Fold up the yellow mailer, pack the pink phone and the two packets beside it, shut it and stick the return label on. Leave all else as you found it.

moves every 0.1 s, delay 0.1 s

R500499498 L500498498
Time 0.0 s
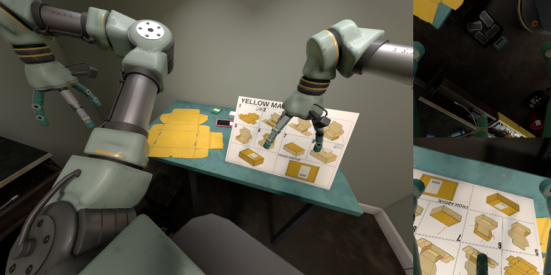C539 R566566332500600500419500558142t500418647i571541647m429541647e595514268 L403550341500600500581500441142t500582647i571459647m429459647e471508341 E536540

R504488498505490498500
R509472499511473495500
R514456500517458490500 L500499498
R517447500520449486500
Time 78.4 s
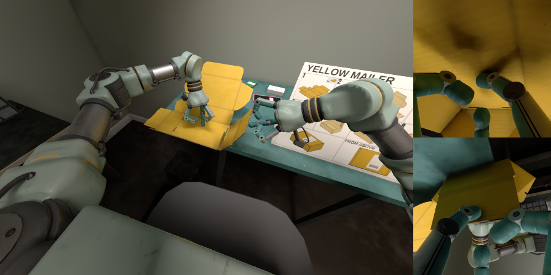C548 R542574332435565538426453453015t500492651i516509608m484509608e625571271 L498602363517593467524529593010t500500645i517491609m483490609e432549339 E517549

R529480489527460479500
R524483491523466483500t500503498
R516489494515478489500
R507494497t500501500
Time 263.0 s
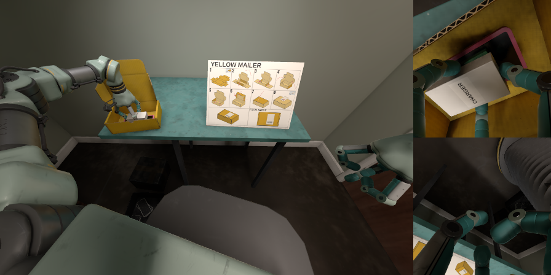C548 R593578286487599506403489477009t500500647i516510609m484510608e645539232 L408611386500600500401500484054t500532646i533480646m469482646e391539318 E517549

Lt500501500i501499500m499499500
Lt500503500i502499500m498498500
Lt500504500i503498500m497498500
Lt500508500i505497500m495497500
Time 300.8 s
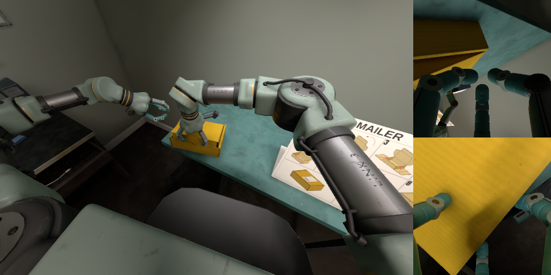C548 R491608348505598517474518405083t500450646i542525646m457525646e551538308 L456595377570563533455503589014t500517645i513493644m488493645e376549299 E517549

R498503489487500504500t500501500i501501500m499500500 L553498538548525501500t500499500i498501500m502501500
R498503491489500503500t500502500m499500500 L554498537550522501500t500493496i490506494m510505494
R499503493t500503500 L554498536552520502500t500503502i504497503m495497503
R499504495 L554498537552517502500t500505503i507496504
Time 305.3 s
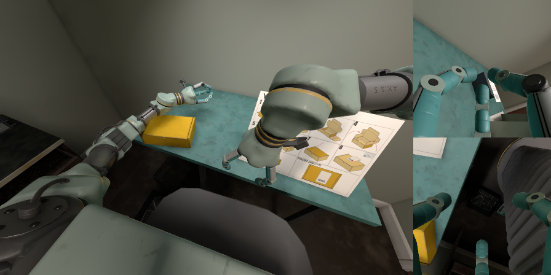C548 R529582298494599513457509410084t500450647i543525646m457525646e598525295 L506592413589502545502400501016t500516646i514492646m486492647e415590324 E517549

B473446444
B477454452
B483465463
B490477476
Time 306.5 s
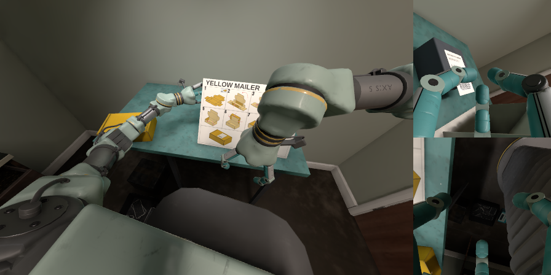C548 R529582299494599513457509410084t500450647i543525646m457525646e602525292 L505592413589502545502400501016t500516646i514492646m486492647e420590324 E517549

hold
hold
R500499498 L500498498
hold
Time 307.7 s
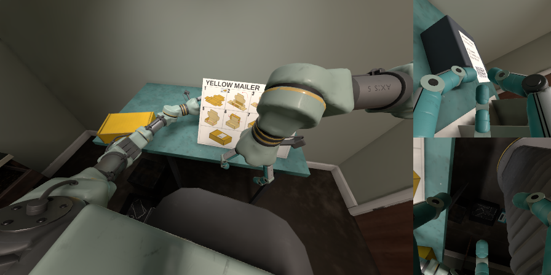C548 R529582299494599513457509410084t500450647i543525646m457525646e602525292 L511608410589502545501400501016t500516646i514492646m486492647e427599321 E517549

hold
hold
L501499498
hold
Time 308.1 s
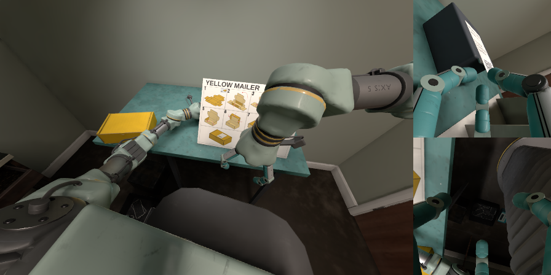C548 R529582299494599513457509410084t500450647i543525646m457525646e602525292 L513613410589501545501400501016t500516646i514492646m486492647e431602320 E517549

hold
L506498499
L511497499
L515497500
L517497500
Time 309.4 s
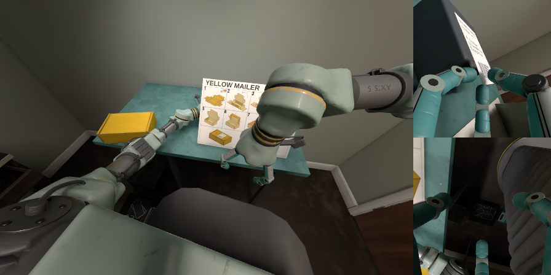C548 R529582299494599513457509410084t500450647i543525646m457525646e602525292 L524613411589502545501400501016t500516646i514492646m486492647e439601322 E517549

hold
hold
L500498499
L499498500
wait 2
L500498498
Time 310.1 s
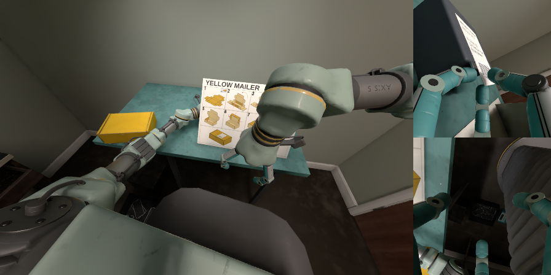C548 R529582299494599513457509410084t500450647i543525646m457525646e602525292 L524613411589502545501400501016t500516646i514492646m486492647e439601322 E517549

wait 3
Lt500495500i496502500m505502500
hold
Lt500495500i496502500m505503499
Lt500495500i496502500m505503499
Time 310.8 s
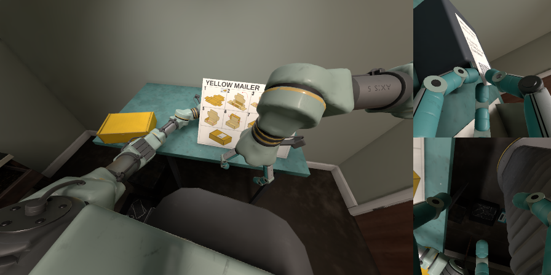C548 R529582299494599513457509410084t500450647i543525646m457525646e602525292 L524613411589502545501400501009t500512647i511493646m490494647e439601322 E517549

Lt500495500i496502500m505503500
Lt500495500i496502500
Lt500501500i496503500m499500500
Lt500497498i497502498m504503497
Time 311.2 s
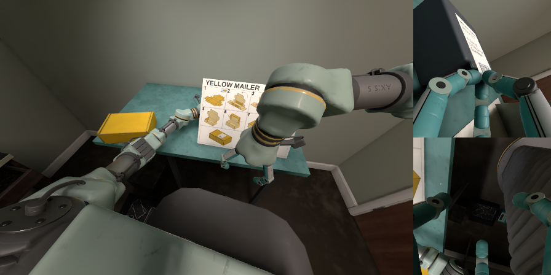C548 R529582299494599513457509410084t500450647i543525646m457525646e602525292 L523613411589502545501400501002t500509647i508495647m493495648e439601322 E517549

Lt500491495i491506494m510507493
Lt500486492i486508490m516510489
Lt500486492i485509489m516510489
Lt500487493
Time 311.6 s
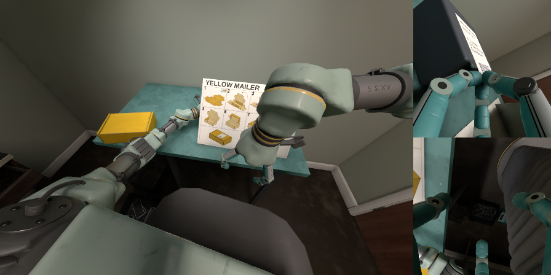C548 R529582299494599513457509410084t500450647i543525646m457525646e602525292 L524613411589502545501400501000t500508646i506496646m495496646e439601322 E517549

hold
hold
L499492498
L498486497
L497477498
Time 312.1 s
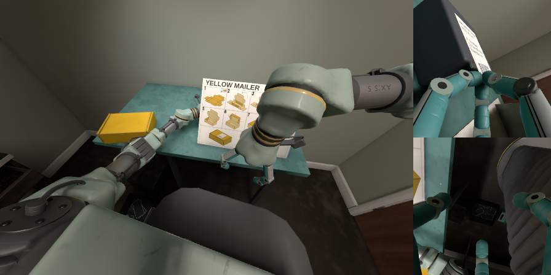C548 R529582299494599513457509410084t500450647i543525646m457525646e602525292 L524612411589502545501400501000t500508646i506496646m495496646e439601322 E517549

L496471500
L495465502
L494462505500501500500
L489459507
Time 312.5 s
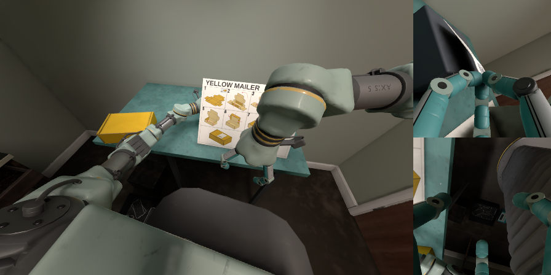C548 R529582299494599513457509410084t500450647i543525646m457525646e602525292 L522604412589501545501400501000t500508646i506496645m495496646e435598323 E517549

L482460508
L469464508
L457470507
L446476506
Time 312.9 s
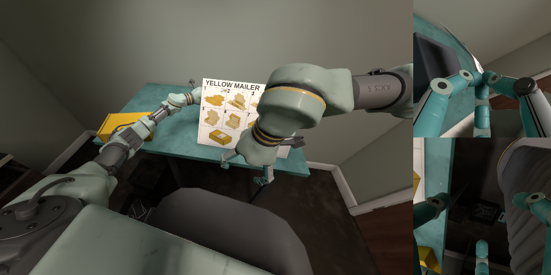C548 R529582299494599513457509410084t500450647i543525646m457525646e602525292 L516592415590502544502400501000t500508646i506496645m495496646e430591326 E517549

L445479505
L459486503
hold
hold
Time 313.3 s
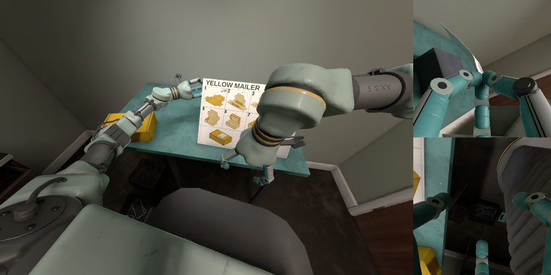C548 R529582299494599513457509410084t500450647i543525646m457525646e602525292 L500587417590502544501400501000t500508646i506496645m495496646e420587325 E517549

hold
hold
hold
B501503503
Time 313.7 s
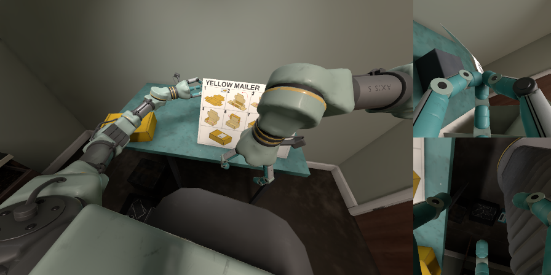C548 R529582299494599513457509410084t500450647i543525646m457525646e602525292 L499586417590502544501400501000t500508646i506496645m495496646e419586325 E517549

B505512512
B511526526
B517539539
B520550550
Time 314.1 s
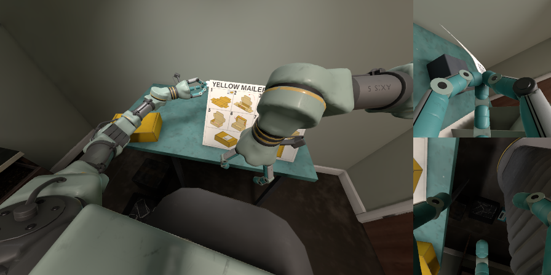C548 R528582300493599513457509410084t500450647i543525646m457525646e602525291 L499585418590502544502400500000t500508646i506496645m495496646e420586327 E517549

B523558557
B524562561
B523561560
B521556556
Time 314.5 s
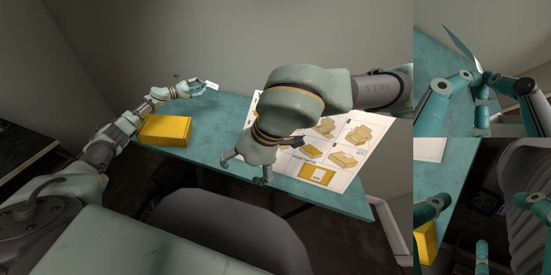C549 R529582298494599512457509410084t500450647i543525646m457525646e606525287 L499587417590502544501400501000t500508646i506496645m495496646e424586324 E517549

B518547548
B515536537
B510523523
hold
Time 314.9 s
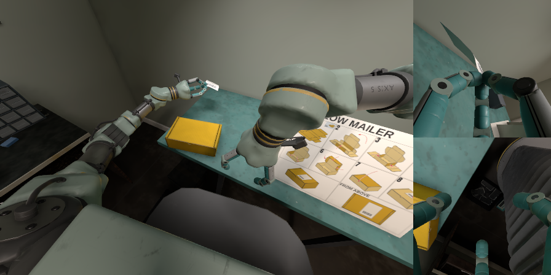C549 R530582298495599513457509410084t500450647i543525646m457525646e606525289 L500587416590501544501400501000t500508646i506496645m495496646e423586324 E517549

hold
hold
L500497498
hold
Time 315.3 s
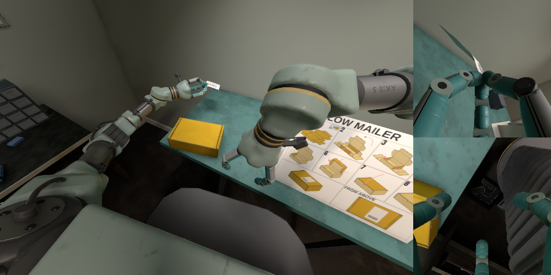C548 R529582298494599513457509410084t500450647i543525646m457525646e602525292 L500586417590502544502400500000t500508646i506496645m495496646e418586326 E517549

hold
hold
hold
hold
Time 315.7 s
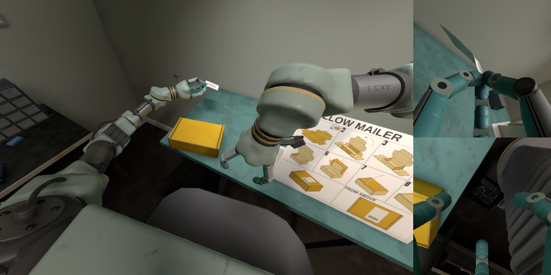C548 R529582299494599513457509410084t500450647i543525646m457525646e602525292 L500587417590501544501400501000t500508646i506496645m495496646e420586325 E517549

hold
hold
hold
hold
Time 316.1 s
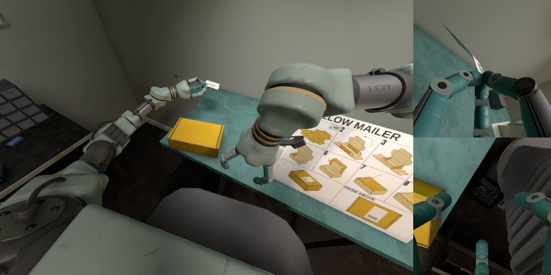C548 R529582299494599513457509410084t500450647i543525646m457525646e602525292 L499586417590502544501400501000t500508646i506496645m495496646e419586325 E517549

R499502513501499499500t500502500i498499500m502499500 L496499478499500500500
R497505527502498499500t500510500i491495500m509495500 L492500457497501500500
R495507539502497498500t500512500i490494500m511494500 L488502438495501500500
R493508543503497498500t500512500i490494500m510494500 L486502432495502500500
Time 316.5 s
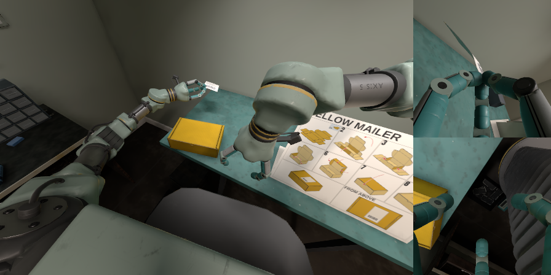C548 R528583303495599513458510410074t500455647i539523646m461522647e601525292 L498587410590503544502400503000t500508646i506496645m495496646e414587322 E517549

R493509544503497497500t500512500i490494500m510494500 L486502431495502500500
R494509545503497497500t500512500i490494500m510494500 L487502431495502500500
R494509545503496497500t500504500i493496500m506496500 L488503431495502500500
R494509545503496498500t500507498i492495497m509495497 L488503431495503500500
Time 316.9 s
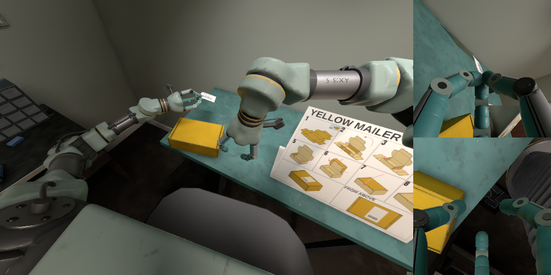C548 R526586318497599515461513409045t500470647i527516647m473515647e597526295 L493588389590505543502400508000t500508646i506496645m495496646e397586311 E517549

R494508545503497498500t500503500i498499500m503499500 L487503431494503500500
R494509545503497498500t500505498i494497498m506497498 L487503433494502501500
R494508544503497498500t500513495i484491493m515491493 L488506439493502501500
R494509544503497497500t500501500i499499500m501499500 L490510447491502502500
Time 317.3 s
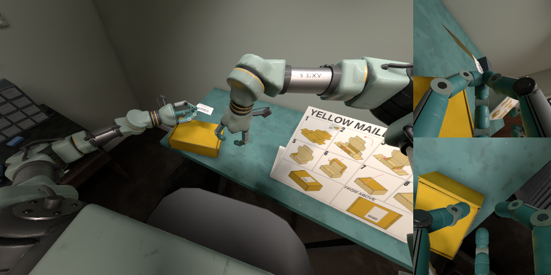C548 R524589333499598518465516408033t500475645i521513645m479512645e592527298 L489590368591508541502401515000t500508646i506496645m495496646e383581299 E517549

R494509544503497497500t500507498i493495497m508495497 L492516459489501502500
R494509545503497497500t500493504i508505505m491505505 L494520469489501503500
R494509545503497498500 L496522478489500502500
R494508545504496498500 L497521483492501502500
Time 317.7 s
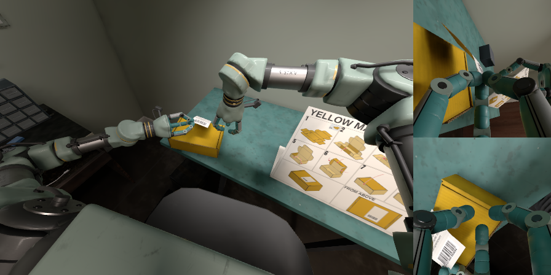C548 R522592347502598520469519407025t500479645i517510644m483510645e584529302 L486595355591515539505403526000t500508646i506496645m495496646e376575292 E517549

R494508544503496497500i503502501 L497519486494501502500
R494508541503497497500t500499500m499501500 L497516488496501501500
R496506530502498498500i501500500 L498511491
R498503516502499499500
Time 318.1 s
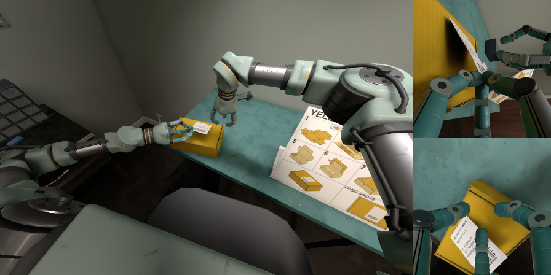C548 R520596362504597522473523406035t500474647i522513647m478513647e575531305 L485602351591519537507406532000t500508646i506496645m495496646e375575290 E517549

R500499505
hold
hold
hold
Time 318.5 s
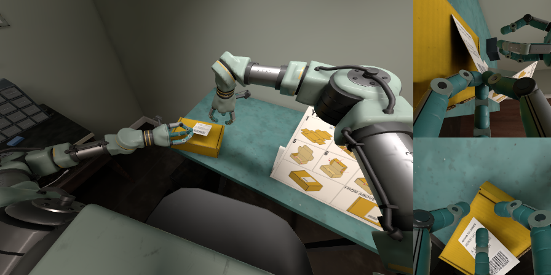C548 R520596365504597524474524406035t500474647i522513647m478513647e572532306 L485603350591519537507406533000t500508646i506496645m495496646e375576289 E517549

hold
hold
R500499499 L501499499
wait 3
R483504507
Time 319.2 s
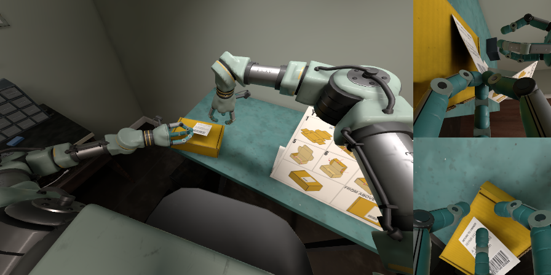C548 R520596365504597524474524406035t500474647i522513647m478513647e572532306 L485603350591519537507406533000t500508646i506496645m495496646e375576289 E517549

R465510514
R450517520
R448520521500500499500
R458522516
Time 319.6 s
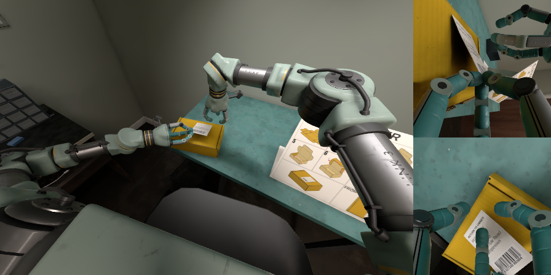C548 R511599369504597523474524406035t500474647i522513647m478513647e561535307 L485603351591519537507406533000t500508646i506496645m495496646e375576289 E517549

R470523510
R484521504
R494518501
R499511500
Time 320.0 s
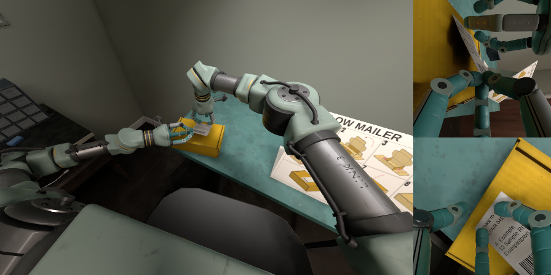C548 R500606373505597523474523406036t500474647i522513647m478513647e545542307 L485603350591519537506406533000t500508646i506496645m495496646e375576289 E517549

R500506499
R500504498
hold
Ri502502502
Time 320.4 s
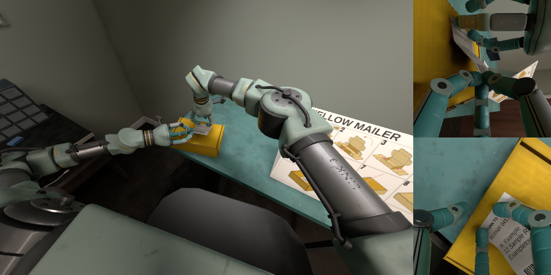C548 R499609374505597524474524406034t500474647i522511646m478512646e544544308 L485603351591519537507406533000t500508646i506496645m495496646e375576290 E517549

Ri502503502m498501501
Lt500494497i493505496m508505496
Ri502504502m498502502 Lt500501500i499500500m501500500
Lt500501500i501499500m499499500
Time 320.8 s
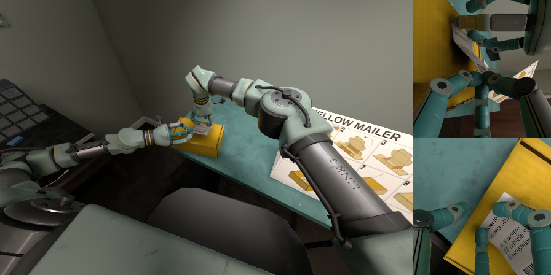C548 R499609374505597524474524406034t500474647i521511646m478512646e544544308 L485603351591519537507406533000t500508646i506496646m495496646e375576290 E517549

Ri503505502 Lt500502500i502499500m497499500
Rm497502502 Lt500503499i503499499m496499499
Lt500508500i506497500m491497500
Ri503505503m496502502 Lt500508500i507497500m488496500
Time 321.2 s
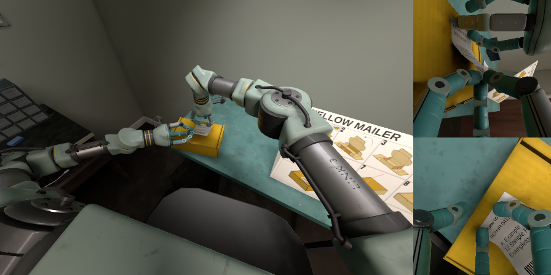C548 R499609374505597524474524406034t500474647i522511646m479512646e544544308 L485603351591519537507406533004t500511647i509494646m494494646e375576290 E517549

Ri503506503 Lm487496500
Lm490499501
Ri504505502 Lt500501500i502499500m497500501
Lm501501501
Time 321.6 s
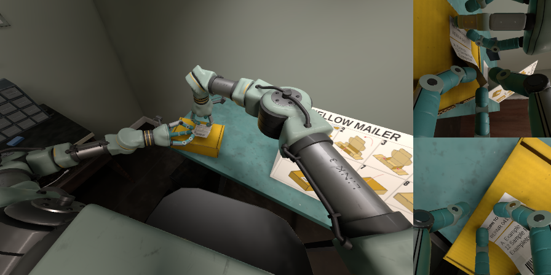C548 R499609374505597524474524406034t500474647i521512647m478513647e544544308 L485603351591519537507406533022t500518647i515491646m482490646e375576290 E517549

Rm496502501 Lm503501500
Ri505506502
hold
hold
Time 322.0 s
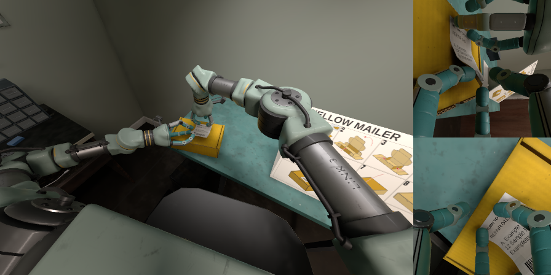C548 R499609374505597524474524406035t500474647i521512646m478513647e544544308 L485603351591519537507406533022t500519647i516491646m483491647e375576290 E517549

Ri506506502 L490496495500500501500
Rm496502501 L481494492501500502500
L476493495502503509500
L478494502504506516500e491463504
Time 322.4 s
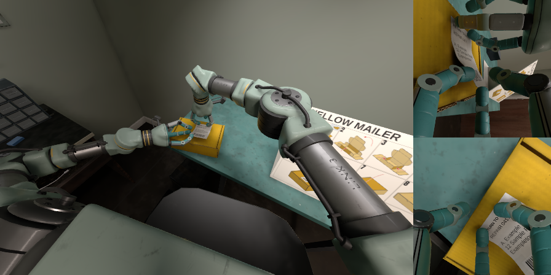C548 R499609374505597524474524406035t500474647i521513646m478513647e544544308 L482603350591520537507406533022t500519647i516491646m483491646e374575288 E517549

Ri506506503 L482495511505509523500e497460516
L485497516506511527500e502472518
Ri507506503 L487499518505512529500
L488501519505513529500
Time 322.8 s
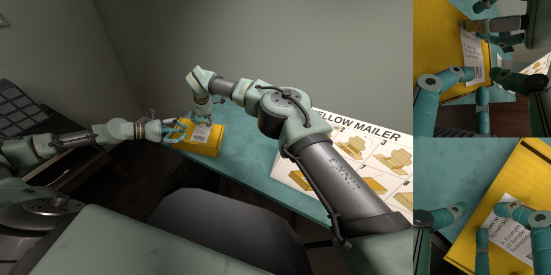C548 R499609374505597524474524406035t500474647i522513646m477513646e544544308 L476602352588536531528408527022t500519647i516491646m484491646e372564290 E517549

L490506516504512524500
L493511513503509517500
L497518508
Ri508506503 L500520505501503504500
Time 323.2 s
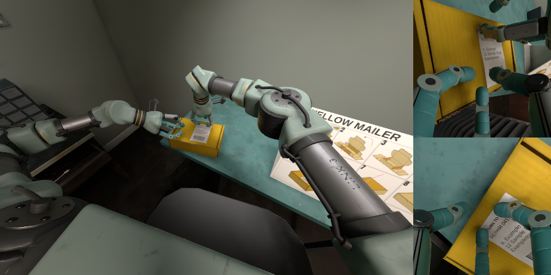C548 R499609374505597524474524406035t500474647i522513646m477513646e544544308 L472604357579557522555418517022t500519647i516491646m484491646e375563296 E517549

R499503491498500500500 L501517502
R496503483495500500500
R495504476489500501500i508507503 Li500499501
R493505471484500503500 Lm500498501
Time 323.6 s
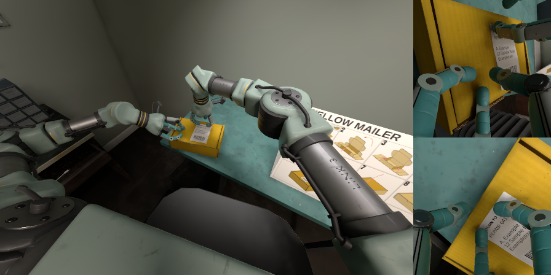C548 R499609373505597522474523406036t500474647i523512646m476512646e544543308 L472610358578560520558420515020t500519647i516493645m484492646e377566297 E517549

R493505469482500505500i506508503 Li501496502m500497501
R492505467483500505500m499503501
R491505465488500504500i504508502 Li502495502m500496501
R491505463i503509502m500502501 Li502494502
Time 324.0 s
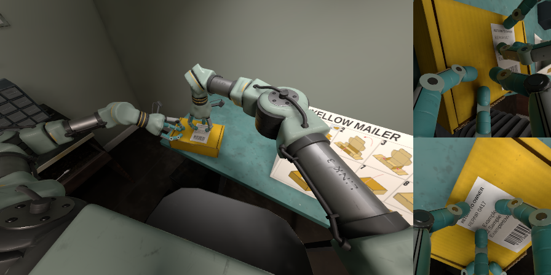C548 R497609364502600506474506404038t500474647i525512647m475513647e542544308 L472610358578560520558420514020t500519647i515494646m483493646e377566298 E517549

R491504463 Li502493502m500495501
R492504464i502505502m501501501
R493502467494500502500i501504501m501501500 Li503492502m500494501
R493500470487500503500
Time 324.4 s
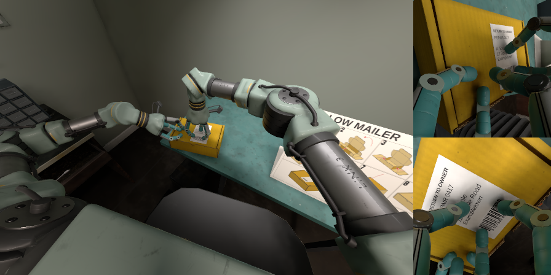C548 R494610354500600501474501404040t500474647i526516648m476514647e548543308 L472609358578560520558420514020t500519647i515493646m484492646e376566298 E517549

R494499473482500505500i500503501m501500500 Li503492502
R493498474480500506500i498498499m501499499 Li503492502m500494501
R495493479484500505500i497495498 Li503492502
R498486485i497495498m500499499 Li503491502
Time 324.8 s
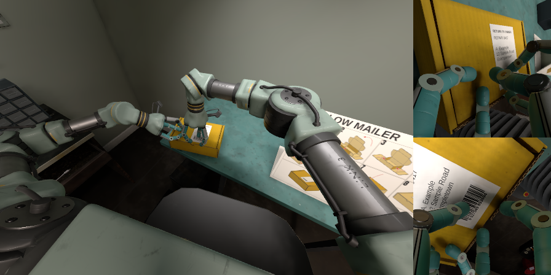C548 R491609346497599487474487404040t500474646i525519648m477514647e548544308 L472609359578560520558420514020t500519647i516492646m484492646e376566298 E517549

R506472490498501501500i498496499m500499500 L501495499
R516459491504502500500 L500486499
R531455488510504499500e548473499 L492473498i504491502m500494501
R544459484514506498500e564474495 L481461497500500499500i504494502m499499501
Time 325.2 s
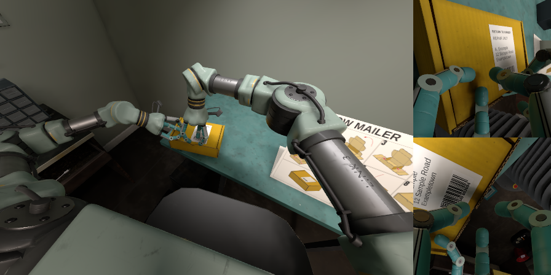C548 R492603341494598481474480406036t500474647i523513647m477513647e550540308 L472608358578560520558420515023t500519647i516489647m484488647e377566297 E517549

R553464481517507498500 L468456497501501497500i500503500m499503500
R557468480518507498500 L458458498501502494500i498506499m500504499
R557469480519507499500 L451462500502503492500
R557470481519507499500 L448465501502503491500i498504499
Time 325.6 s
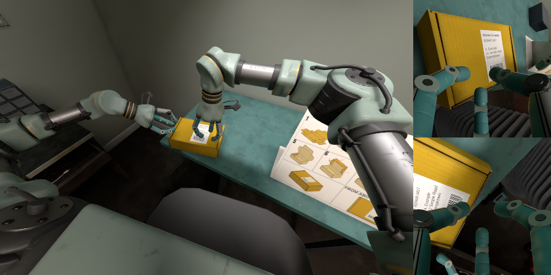C548 R506591337495600498467496406036t500474647i522513647m478513647e572531305 L464597358579558520556419514025t500519647i518487648m483489647e372558292 E517549

R557470481519507499500 L447465502502503491500m500501500
R557471482518507499500 L449466501502503492500
R544478485514506500500 L461473500502502494500
R526486491
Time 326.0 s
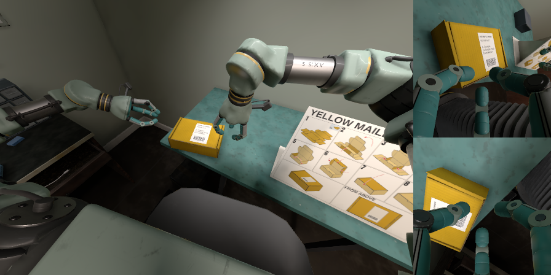C548 R524582332497598519460516410036t500474647i522513647m478513647e593524297 L447586359585550518549413511022t500519647i517490647m483490647e368549284 E517549

hold
L498498500
hold
hold
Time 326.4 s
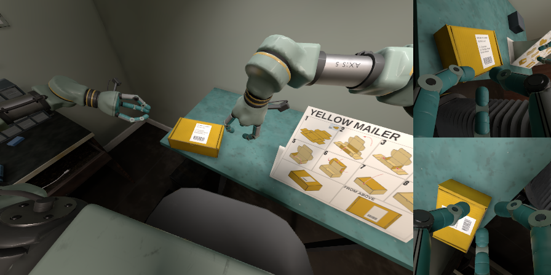C548 R531579331497596526457523413036t500474647i522513647m478513647e599523293 L442582359586547518546412509022t500519647i517490647m483490647e366546283 E517549

hold
hold
R502499497 L502498497
R502499498
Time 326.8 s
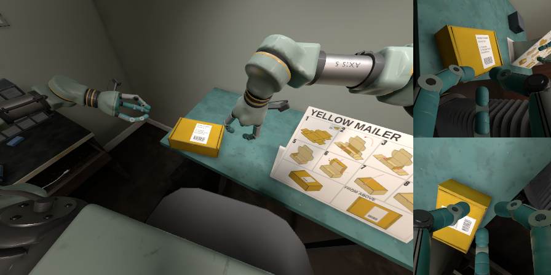C548 R531579330498597526457522413036t500474647i522513647m478513647e599522293 L442582359586547518546412509022t500519647i517490647m483490647e367546282 E517549

R502499498 L501499497
hold
hold
L501498498
